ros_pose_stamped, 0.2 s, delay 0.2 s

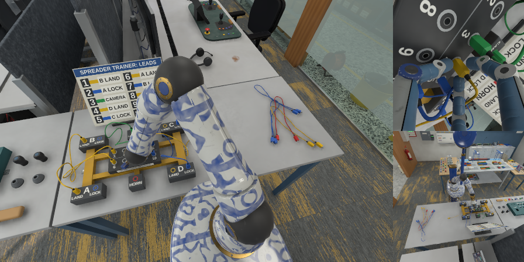R 479 280 872, 61 8 -79, 77 13 62, 23, tips 0 -17 146, 18 11 147, -17 11 146. Base. Camera 11 134 1583, 56 -13 -81, -23 -97 0
pose: {position: {x: 0.4788, y: 0.2798, z: 0.8722}, orientation: {x: 0.612, y: 0.720, z: 0.241, w: 0.220}}
gripper: {position: 0.0228}
thumb: {thumb_x: 0.0000, thumb_y: -0.0174, thumb_z: 0.1455}
index: {index_x: 0.0178, index_y: 0.0107, index_z: 0.1468}
middle: {middle_x: -0.0169, middle_y: 0.0106, middle_z: 0.1464}
base: {forward: 0.0000, left: 0.0000, turn_left: 0.000}

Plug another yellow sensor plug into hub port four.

pose: {position: {x: 0.4681, y: 0.2781, z: 0.8846}, orientation: {x: 0.612, y: 0.721, z: 0.239, w: 0.221}}
gripper: {position: 0.0280}
thumb: {thumb_x: 0.0000, thumb_y: -0.0223, thumb_z: 0.1474}
index: {index_x: 0.0176, index_y: 0.0105, index_z: 0.1471}
middle: {middle_x: -0.0190, middle_y: 0.0129, middle_z: 0.1471}
base: {forward: -0.0001, left: 0.0002, turn_left: 0.000}
